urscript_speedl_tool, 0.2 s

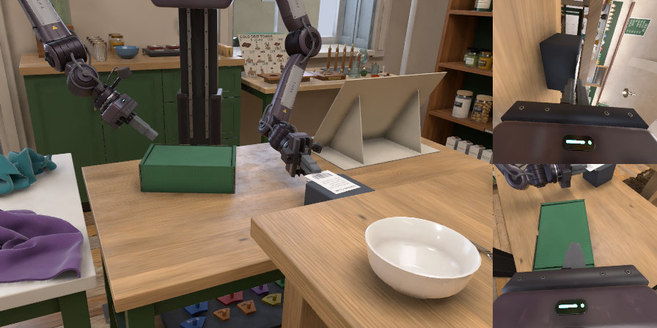R -232 340 1006, 77 64 0, 1 0 -100, 0. L 184 407 948, 33 10 -94, 6 -99 -9, 4. Base. Camera 484, 1 38 92, 100 -3 0

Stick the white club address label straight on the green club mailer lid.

speedl(in_tool([0.000, -0.002, -0.002, 0.00, 0.00, 0.00]), a=5) # right
rq_move(255) # right
speedl(in_tool([0.000, 0.002, 0.002, 0.00, 0.00, 0.00]), a=5) # left
rq_move(254) # left
set_base([0.000, 0.000, 0.00])
